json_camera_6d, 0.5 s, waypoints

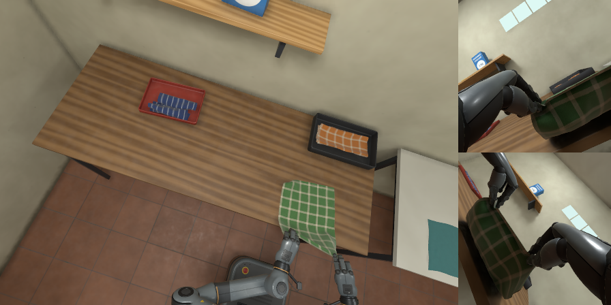R 458 449 967, 17 -57 81, -24 -82 -52, 0, tips 18 38 125, 24 53 126, 6 48 125, -14 43 57. L 275 355 990, 26 -37 89, -26 86 43, 0, tips 17 -39 125, 24 -52 125, 6 -51 125, -14 -42 56. Base. Camera 1146, 11 -33 -94
{"right": {"position": [0.458, 0.449, 0.967], "rotation": [-0.957, 0.103, 0.271, -0.237, -0.818, -0.524], "gripper": 0.000, "thumb": [0.018, 0.038, 0.125], "index": [0.024, 0.053, 0.126], "middle": [0.006, 0.048, 0.125], "ring": [-0.014, 0.043, 0.057]}, "left": {"position": [0.275, 0.355, 0.990], "rotation": [0.928, 0.349, -0.130, -0.263, 0.861, 0.435], "gripper": 0.000, "thumb": [0.017, -0.039, 0.125], "index": [0.024, -0.052, 0.125], "middle": [0.006, -0.051, 0.125], "ring": [-0.014, -0.042, 0.056]}, "base": [0.000, 0.000, 0.000]}

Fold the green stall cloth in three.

{"right": {"position": [0.456, 0.455, 0.968], "rotation": [-0.957, 0.102, 0.273, -0.236, -0.819, -0.523], "gripper": 0.000, "thumb": [0.018, 0.054, 0.119], "index": [0.023, 0.042, 0.122], "middle": [0.006, 0.042, 0.122], "ring": [-0.013, 0.042, 0.057]}, "left": {"position": [0.272, 0.359, 0.993], "rotation": [0.931, 0.343, -0.127, -0.258, 0.863, 0.434], "gripper": 0.000, "thumb": [0.018, -0.054, 0.120], "index": [0.023, -0.043, 0.122], "middle": [0.006, -0.046, 0.122], "ring": [-0.013, -0.042, 0.057]}, "base": [0.000, 0.000, 0.000]}
